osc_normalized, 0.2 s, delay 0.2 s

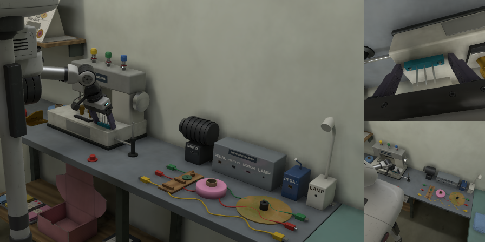R 718 171 91, 38 -1 -93, 2 100 -1, 87. Base. Camera -464 -1099 708, 75 57 -33, 61 -79 5

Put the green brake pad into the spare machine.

[-0.076, -0.070, 0.165, 0.001, 0.022, 0.000, -0.58, 0.000, 0.000, 0.000]
